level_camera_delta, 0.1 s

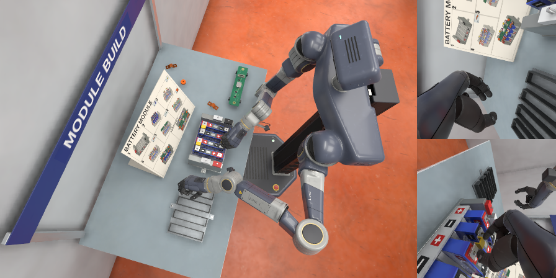R 128 1119 388, -60 78 17, -27 0 -96, 13, tips 14 27 123, 15 65 125, 7 44 65, -10 43 57, -21 41 52. L -30 1073 134, -36 80 -48, 80 0 -60, 29, tips 15 -25 124, 23 -68 125, 6 -69 125, -10 -40 66, -22 -39 60. Base. Camera 1244, 5 94 33, 100 -5 0

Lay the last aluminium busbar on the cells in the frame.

R501501500500500500504t502497501i500503500m500500499r500500500l500500500 L500500500500500500501t500500500m500500500r500500500l500500500 B500500500
